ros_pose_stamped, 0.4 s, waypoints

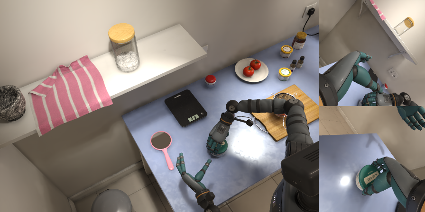R 339 -343 54, 2 1 -100, 33 94 1, 84, tips 15 -1 126, 22 97 126, 4 99 125, -13 95 121, -28 94 107. L 423 -141 254, 3 -100 0, -100 -3 0, 96, tips 15 12 123, 21 -106 124, 4 -106 125, -13 -107 122, -28 -104 102. Camera 336 375 1351, 23 -54 -81, -95 -29 -7
right_pose: {position: {x: 0.3388, y: -0.3430, z: 0.0544}, orientation: {x: 0.168, y: 0.986, z: 0.004, w: 0.008}}
right_gripper: {position: 0.0842}
right_thumb: {thumb_x: 0.0147, thumb_y: -0.0013, thumb_z: 0.1256}
right_index: {index_x: 0.0224, index_y: 0.0972, index_z: 0.1259}
right_middle: {middle_x: 0.0043, middle_y: 0.0986, middle_z: 0.1252}
right_ring: {ring_x: -0.0127, ring_y: 0.0945, ring_z: 0.1212}
right_little: {little_x: -0.0277, little_y: 0.0940, little_z: 0.1074}
left_pose: {position: {x: 0.4235, y: -0.1411, z: 0.2543}, orientation: {x: 0.509, y: -0.491, z: 0.507, w: 0.494}}
left_gripper: {position: 0.0960}
left_thumb: {thumb_x: 0.0150, thumb_y: 0.0120, thumb_z: 0.1231}
left_index: {index_x: 0.0211, index_y: -0.1057, index_z: 0.1242}
left_middle: {middle_x: 0.0040, middle_y: -0.1062, middle_z: 0.1253}
left_ring: {ring_x: -0.0125, ring_y: -0.1069, ring_z: 0.1215}
left_little: {little_x: -0.0281, little_y: -0.1044, little_z: 0.1022}

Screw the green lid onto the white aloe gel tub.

right_pose: {position: {x: 0.3371, y: -0.3390, z: 0.0451}, orientation: {x: 0.400, y: 0.917, z: 0.005, w: 0.003}}
right_gripper: {position: 0.0693}
right_thumb: {thumb_x: 0.0179, thumb_y: 0.0511, thumb_z: 0.1195}
right_index: {index_x: 0.0206, index_y: 0.0688, index_z: 0.1268}
right_middle: {middle_x: 0.0047, middle_y: 0.0841, middle_z: 0.1252}
right_ring: {ring_x: -0.0119, ring_y: 0.0899, ring_z: 0.1215}
right_little: {little_x: -0.0281, little_y: 0.0954, little_z: 0.1068}
left_pose: {position: {x: 0.4242, y: -0.1409, z: 0.2542}, orientation: {x: 0.509, y: -0.490, z: 0.507, w: 0.493}}
